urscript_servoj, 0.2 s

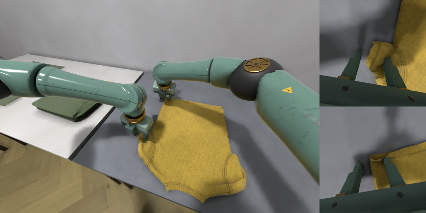R joints 114 -1 -119 55 116 -77 96, 693 -35 18, 32 -11 -94, -29 -96 1, 44. L joints 117 26 -110 115 118 -85 86, 451 81 17, 0 -1 -100, -43 -90 1, 44. Torso joints 187. Base. Head 0 45. Camera 218 0 421, 71 0 -71, 0 -100 0
servoj([1.9903, -0.0217, -2.0820, 0.9642, 2.0217, -1.3423, 1.6769]) # right
rq_move(153) # right
servoj([2.0483, 0.4565, -1.9250, 2.0120, 2.0521, -1.4823, 1.5000]) # left
rq_move(152) # left
set_torso([0.187])
set_base([0.000, 0.000, 0.0000])
set_head([-0.0008, 0.7857])

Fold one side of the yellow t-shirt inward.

servoj([1.9827, -0.0258, -2.0817, 0.9531, 2.0185, -1.3397, 1.6717]) # right
servoj([2.0438, 0.4573, -1.9262, 2.0090, 2.0473, -1.4805, 1.4973]) # left
set_base([0.000, 0.000, 0.0002])
set_head([0.0003, 0.7852])
